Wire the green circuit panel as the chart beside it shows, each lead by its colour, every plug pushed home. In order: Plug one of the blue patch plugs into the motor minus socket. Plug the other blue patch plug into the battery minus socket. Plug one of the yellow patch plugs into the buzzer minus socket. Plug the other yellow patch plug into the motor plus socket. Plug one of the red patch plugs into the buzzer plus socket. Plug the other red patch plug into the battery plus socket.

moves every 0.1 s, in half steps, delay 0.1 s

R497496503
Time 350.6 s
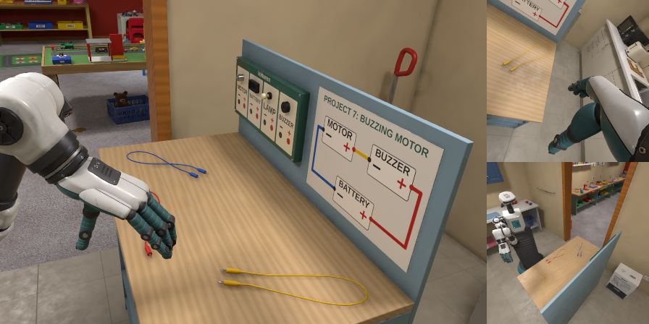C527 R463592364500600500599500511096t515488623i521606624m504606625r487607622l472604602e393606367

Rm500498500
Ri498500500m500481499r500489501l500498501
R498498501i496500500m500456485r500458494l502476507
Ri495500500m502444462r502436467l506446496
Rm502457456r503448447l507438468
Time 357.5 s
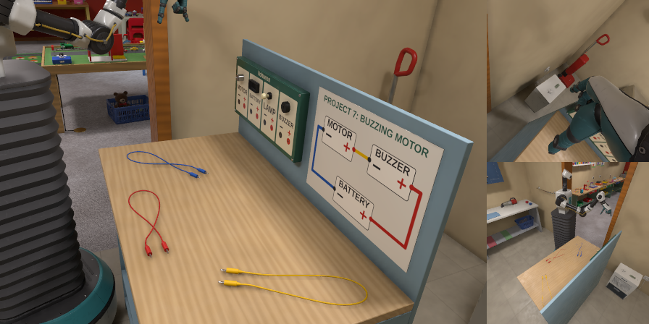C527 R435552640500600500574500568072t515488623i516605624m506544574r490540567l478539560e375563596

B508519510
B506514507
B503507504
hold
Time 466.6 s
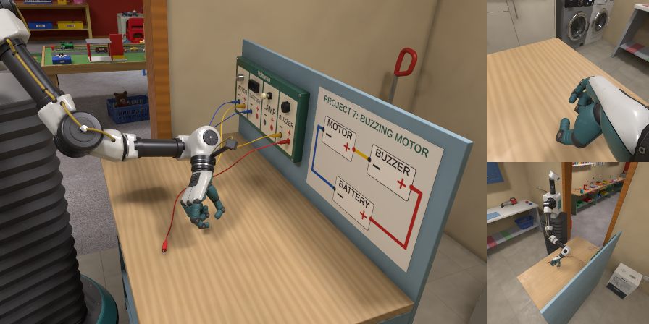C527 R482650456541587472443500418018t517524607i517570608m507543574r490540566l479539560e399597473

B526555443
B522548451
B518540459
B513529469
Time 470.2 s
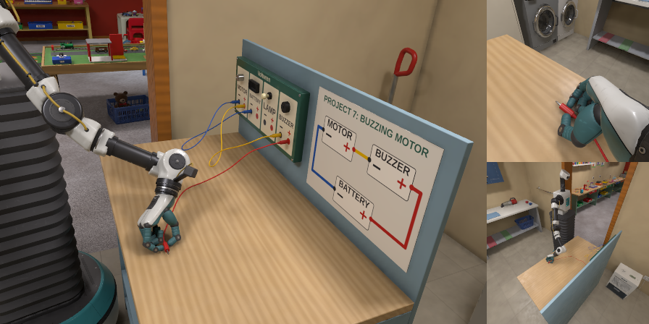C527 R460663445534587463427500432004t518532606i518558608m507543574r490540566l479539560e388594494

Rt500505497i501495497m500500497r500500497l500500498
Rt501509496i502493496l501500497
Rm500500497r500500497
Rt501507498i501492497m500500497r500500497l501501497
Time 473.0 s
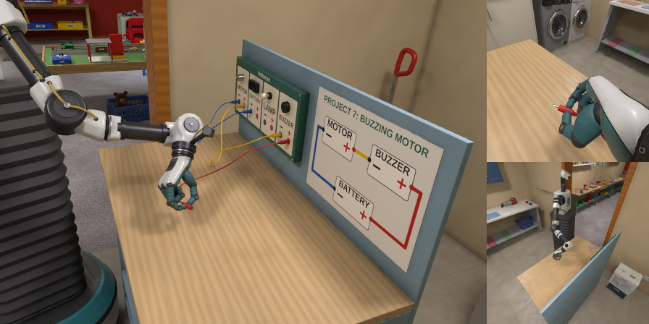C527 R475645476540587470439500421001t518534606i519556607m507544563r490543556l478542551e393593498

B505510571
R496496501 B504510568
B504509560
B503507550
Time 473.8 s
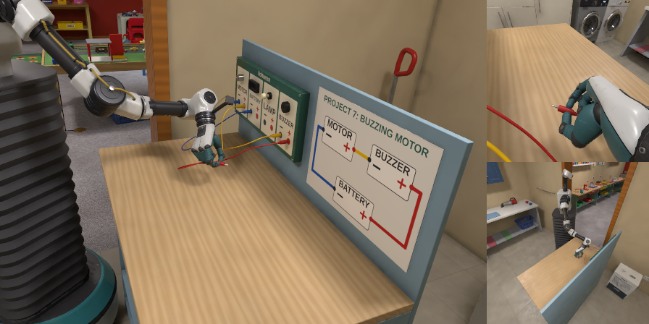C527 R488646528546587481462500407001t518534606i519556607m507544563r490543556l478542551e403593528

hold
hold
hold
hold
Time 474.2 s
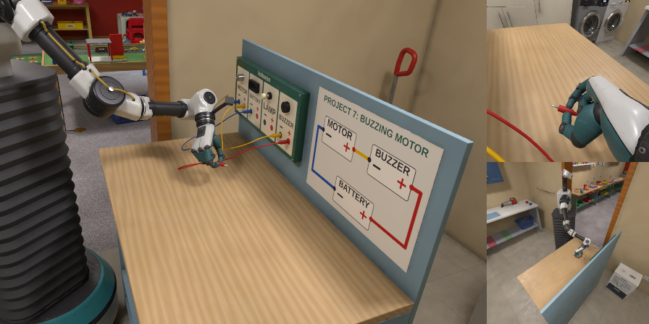C527 R487645527546587481462500408001t518534606i519556607m507544563r490543556l478542551e402593527

hold
hold
R495482523506492500500
R493468547513482500500
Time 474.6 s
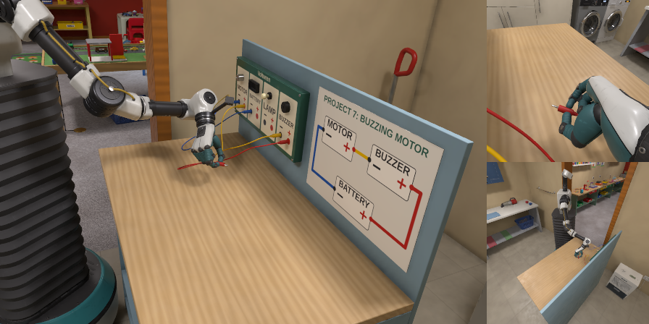C527 R487645529546587483463501407001t518534606i519556607m507544563r490543556l478542551e402593527

R492458564520474502500
R489458567522470503500
R492456568524468502500t502503498
R493458566526468502500t502503499
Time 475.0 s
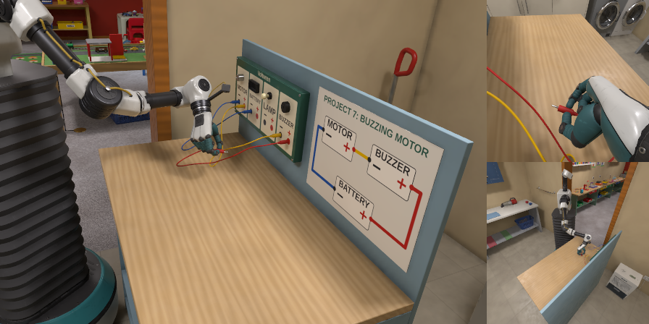C527 R486638542547588503481514403001t518534606i519556607m507544563r490543556l478542551e402590519

R494460563526468502500
R493462560524466502500t501504498i501495497
R494462561524466502500i501496498
R495462561524468502500i501495498
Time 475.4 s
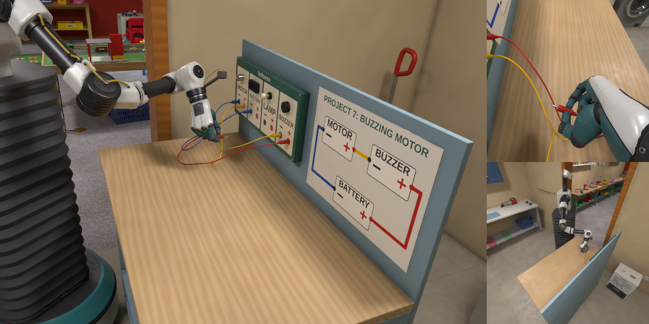C527 R485631554542586527502529404001t519534606i519556607m507544563r490543556l478542551e405584511

R499464564526468502500t500503499i500496498
R505466564526466502500t500504498i500495497
R522472564524466502500t500503499i500496498
R542480560524468502500t501504498i501495497
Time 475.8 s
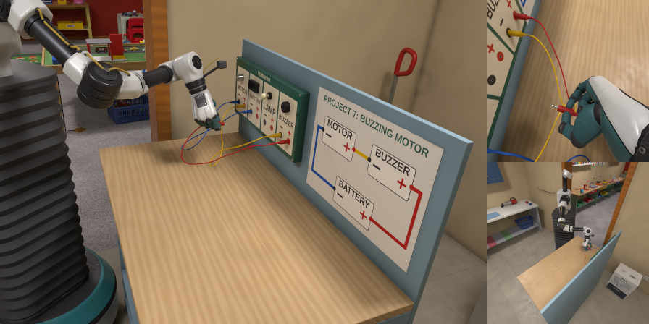C527 R485625567533581549521544413001t518534606i519556607m507544563r490543556l478542551e409576507

R557492550522472501500t501503499i501496498
R564502537517478500500
R555506525510486499500t501504498i501495497
R540506518t501505498i501494497
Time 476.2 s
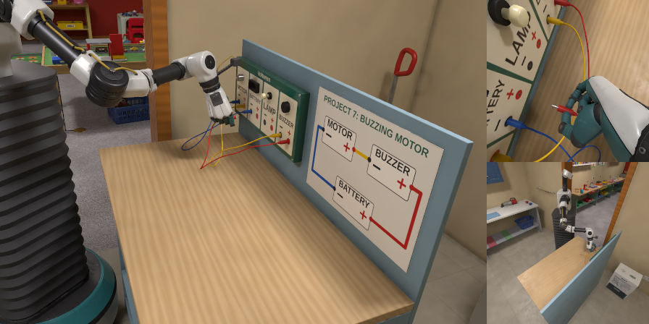C527 R496624576523574563533554423001t519534606i519556607m507544563r490543556l478542551e411580516

R520502510t501506497i501493496
Rt501505498i501494497
Rt500503499i500497498
hold
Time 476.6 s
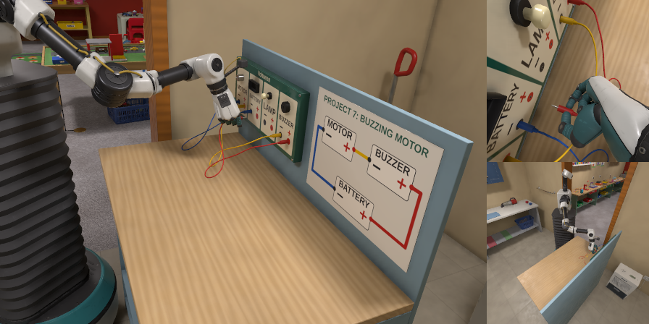C527 R499625577523574563534554423001t519534606i519556608m507544563r490543556l478542551e411581521

Ri501497498
hold
hold
R508496504
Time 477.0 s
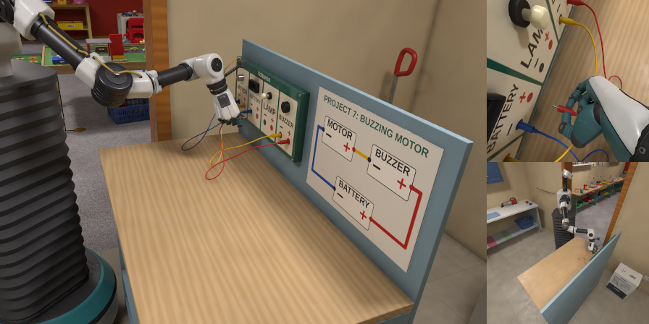C527 R499625577524574563534554423001t518534606i519556608m507544563r490543556l478542551e411581521

R522496509501498502500
R532494514
R535496516499498503500
R530496513498498501500
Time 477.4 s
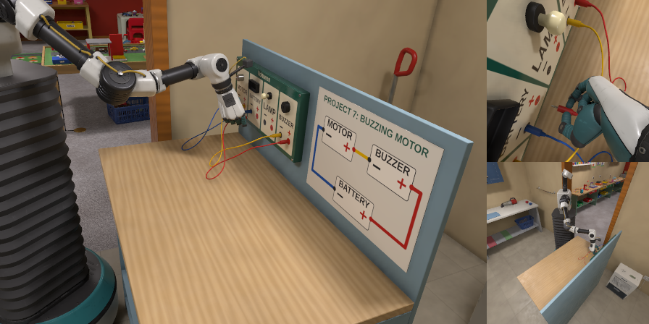C527 R505625579522574563534555424001t518534606i519556608m507544563r490543556l478542551e413582530

R523496511t501503499i500496498
R513496508
R508496506
R508496504
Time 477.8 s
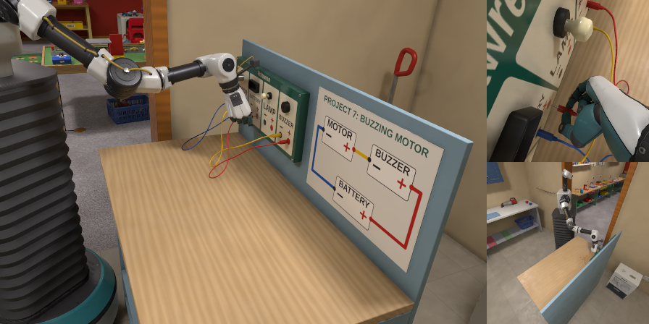C527 R509625581521575563534555424001t519534606i519556608m507544563r490543556l478542551e414581537

R506496504
R506494504
R505494502
R505494502t501504499i501495498
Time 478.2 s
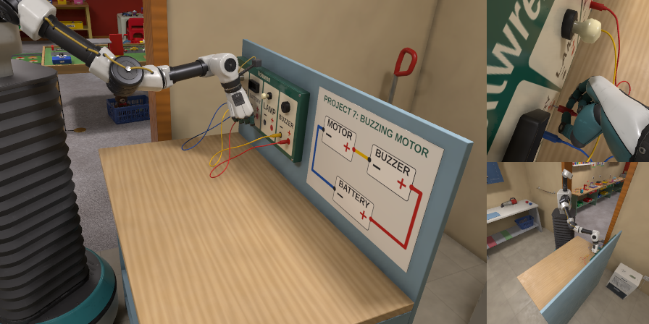C527 R510625581521575563534555424001t519534606i519556608m507544563r490543556l478542551e415580540

Rt501505498i501494497
Rt501506498i501493497
Rt501508497i501493496
Rt501509496i502492495
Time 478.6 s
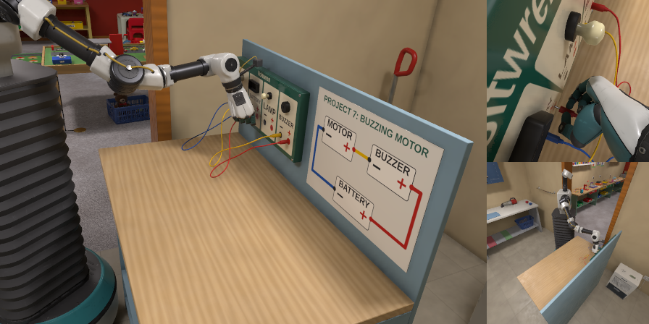C527 R511625582521575563534555424001t519534607i519556608m507544563r490543556l478542551e415579541

Rt501510495i502491494
hold
hold
hold
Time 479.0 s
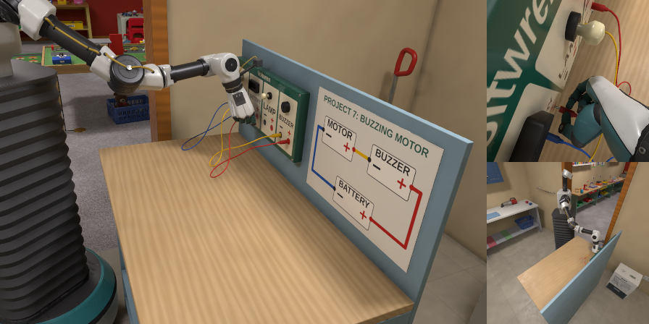C527 R511625582521575563534555424001t518534607i519556608m507544563r490543556l478542551e415579541

R497496499
R499496498t502516491i503486491
R501496497500502500500t503523485i505480485
R502496499500504500500i505479484
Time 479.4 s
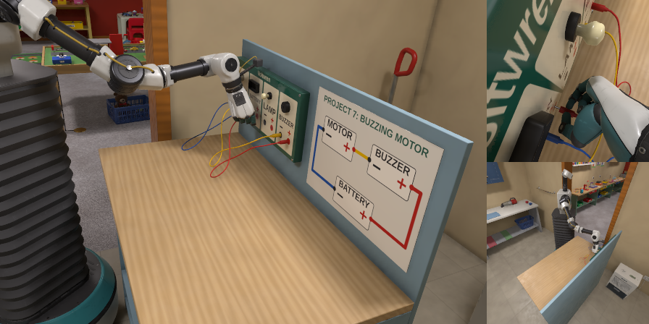C527 R511625582522575563534555424001t518534607i519556608m507544563r490543556l478542551e415579542

R505496502500506500500t504524485
R508494504500508500500t504524484
R510494505500512500500
R510496505500514500500
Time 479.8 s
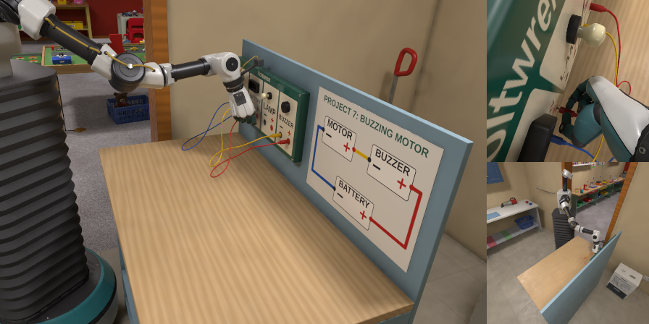C527 R512625582524575562530555422001t518534607i519555608m507544563r490543556l478542551e415578545

R512494504499514498500
R515494506499512498500
R516496505500512500500
R517494507500510500500
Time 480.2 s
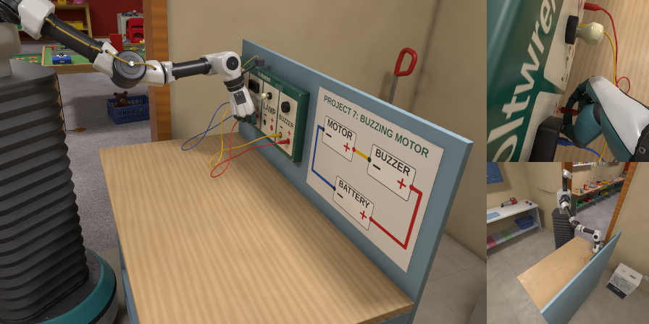C527 R514625583529575560524555420000t516535606i518556609m507544563r490543556l478542551e416577550

R512494504500512500500
R511494502499512498500t505523485i505478483
hold
hold
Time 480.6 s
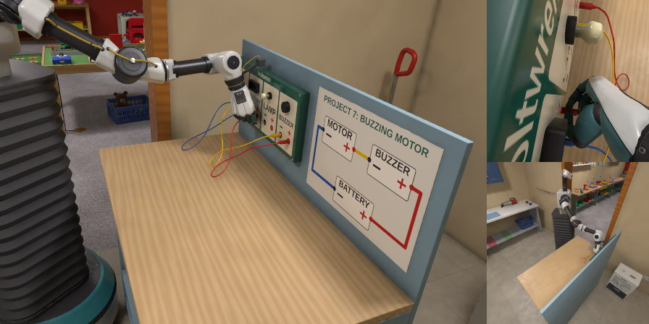C527 R515624583533575558519554418000t514536606i518556609m507544563r490543556l478542551e416575553

R509496501500502500500
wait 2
R506496500t504512494i503487492
R504496499t501500500i500499500
R502496499t500498500i500502500
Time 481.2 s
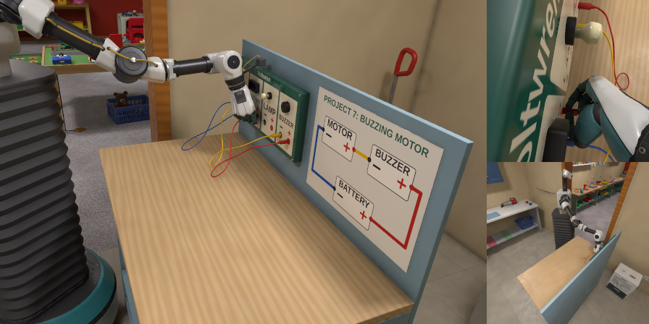C527 R515624583533575558519555418000t513536606i518556609m507544563r490543556l478542551e416576552

R498496501t501496500i500504500
R494498500t501491501i499511499m500499503r500499502l500499501
R489496499t503490502i499509499m500500506r500498504l500500503
R471486491t503495501i499505499m500498507r500499503l500499503
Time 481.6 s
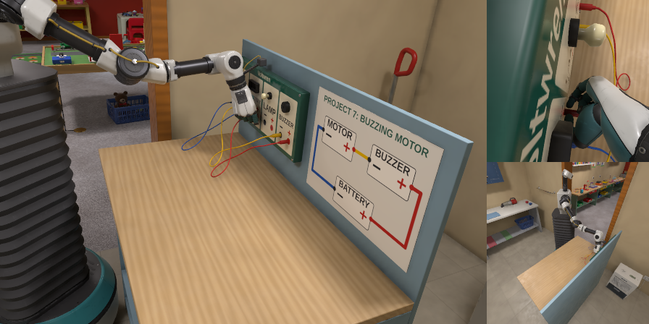C527 R516625583533575557518554418009t513529606i518563609m507544565r490542557l478541552e416576551

R451474481501500502500t503501499m500500506r500499506l501498506
R428462468498500507500t502504499m500500505
R413452462494500515500r500499505l500500503
R404446461493498522500m500500502r500500502l500500502
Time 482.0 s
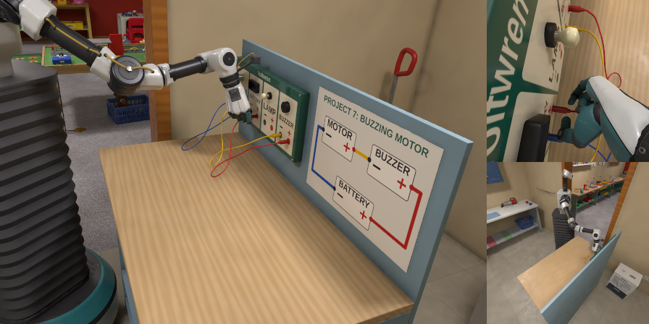C527 R506620579532576556517554418011t517528606i517566608m507543572r490541563l478539558e414581534

R407446462491498524500t500493500i499506499r500500502
R414450466493498522500t498485505i497517506
R427456472491498518500t497483510i498516509m499500501l501500501
R454470482496500512500t498487509i499511508
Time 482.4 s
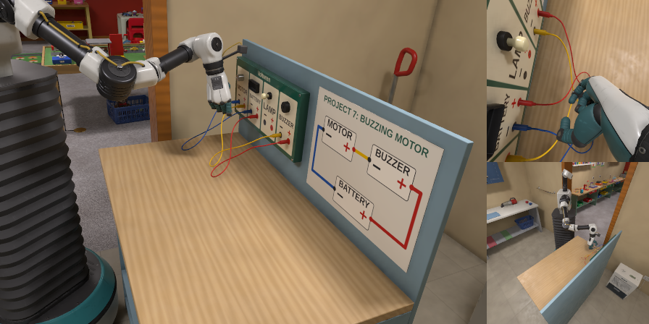C527 R489612572521583552510551415025t516519609i515576612m507543574r490540566l478539559e415572515

R478484493498500507500i500506504
Rt500496503i500503502
Rt500498501
hold
